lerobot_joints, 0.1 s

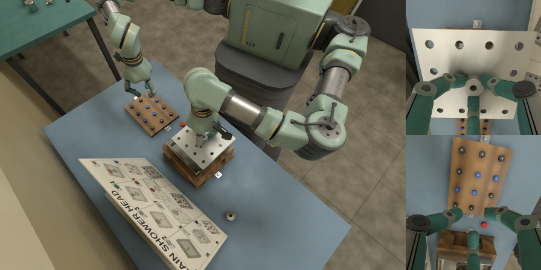R joints 104 63 -99 123 -118 108 59, 402 -308 171, 0 0 -100, -82 57 0, 35, tips 0 -26 147, 22 13 147, -22 12 147. L joints 90 10 -80 96 -133 125 60, 457 -23 184, 0 1 -100, 95 30 0, 23, tips 0 20 146, 17 -10 146, -17 -9 146. Torso joints 365. Base. Camera 744 160 818, -40 -26 -88, -52 85 -1
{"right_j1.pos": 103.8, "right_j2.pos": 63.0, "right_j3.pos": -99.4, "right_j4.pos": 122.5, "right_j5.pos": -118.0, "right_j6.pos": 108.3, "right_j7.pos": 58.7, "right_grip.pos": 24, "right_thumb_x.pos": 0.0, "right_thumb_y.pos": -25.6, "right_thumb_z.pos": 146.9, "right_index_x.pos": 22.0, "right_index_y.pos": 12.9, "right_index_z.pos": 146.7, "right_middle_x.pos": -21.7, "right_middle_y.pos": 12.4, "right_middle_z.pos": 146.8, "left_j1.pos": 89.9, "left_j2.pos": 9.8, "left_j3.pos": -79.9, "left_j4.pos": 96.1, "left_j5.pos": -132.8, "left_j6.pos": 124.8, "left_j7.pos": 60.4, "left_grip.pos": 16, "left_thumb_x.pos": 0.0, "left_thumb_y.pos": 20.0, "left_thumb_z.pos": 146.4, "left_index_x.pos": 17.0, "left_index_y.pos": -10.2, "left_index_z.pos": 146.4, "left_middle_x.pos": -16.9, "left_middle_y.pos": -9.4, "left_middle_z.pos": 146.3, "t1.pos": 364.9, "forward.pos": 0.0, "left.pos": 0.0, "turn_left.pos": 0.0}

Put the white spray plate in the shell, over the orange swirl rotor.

{"right_j1.pos": 104.1, "right_j2.pos": 62.9, "right_j3.pos": -99.5, "right_j4.pos": 122.6, "right_j5.pos": -117.9, "right_j6.pos": 108.3, "right_j7.pos": 58.8, "right_grip.pos": 25, "right_thumb_x.pos": 0.0, "right_thumb_y.pos": -25.5, "right_thumb_z.pos": 147.0, "right_index_x.pos": 22.4, "right_index_y.pos": 13.5, "right_index_z.pos": 146.5, "right_middle_x.pos": -21.6, "right_middle_y.pos": 12.3, "right_middle_z.pos": 146.8, "left_j1.pos": 89.6, "left_j2.pos": 6.2, "left_j3.pos": -80.3, "left_j4.pos": 93.1, "left_j5.pos": -133.2, "left_j6.pos": 123.7, "left_j7.pos": 61.4, "left_grip.pos": 6, "left_thumb_x.pos": 0.0, "left_thumb_y.pos": 6.9, "left_thumb_z.pos": 140.2, "left_index_x.pos": 1.1, "left_index_y.pos": 0.8, "left_index_z.pos": 137.4, "left_middle_x.pos": -1.6, "left_middle_y.pos": 0.2, "left_middle_z.pos": 138.2, "t1.pos": 363.9, "forward.pos": -0.1, "left.pos": -0.1, "turn_left.pos": 0.0}
